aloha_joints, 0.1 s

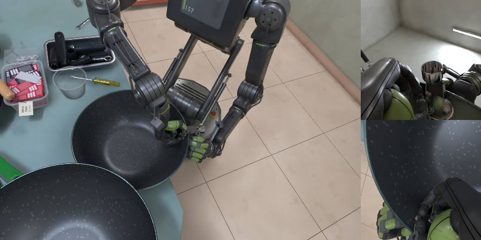R joints 84 2 -94 67 101 -63 113, 476 169 81, -41 76 -50, 44 -31 -84, 1, tips 17 34 106, 19 55 108, 6 44 67, -10 42 59, -21 41 53. L joints 6 14 -13 69 2 68 86, 479 171 83, 41 -80 43, -46 -59 -67, 2, tips 17 -34 106, 18 -58 108, 6 -44 74, -10 -40 66, -21 -39 59. Torso joints 275. Camera 849 244 750, -53 -15 -83, -48 86 16
[0.102, 0.247, -0.220, 1.206, 0.039, 1.187, 1.493, 0.02, 0.017, -0.034, 0.106, 0.018, -0.058, 0.108, 0.006, -0.044, 0.074, -0.010, -0.040, 0.066, -0.021, -0.039, 0.059, 1.465, 0.036, -1.641, 1.163, 1.767, -1.105, 1.965, 0.01, 0.017, 0.034, 0.106, 0.019, 0.055, 0.108, 0.006, 0.044, 0.067, -0.010, 0.042, 0.059, -0.021, 0.041, 0.053, 0.275]

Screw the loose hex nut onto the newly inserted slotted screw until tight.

[0.103, 0.246, -0.221, 1.205, 0.038, 1.187, 1.492, 0.00, 0.018, -0.036, 0.105, 0.019, -0.055, 0.107, 0.006, -0.044, 0.071, -0.010, -0.040, 0.063, -0.021, -0.039, 0.056, 1.464, 0.036, -1.640, 1.162, 1.768, -1.105, 1.965, 0.00, 0.017, 0.035, 0.104, 0.019, 0.053, 0.107, 0.006, 0.044, 0.067, -0.010, 0.042, 0.059, -0.021, 0.040, 0.054, 0.275]
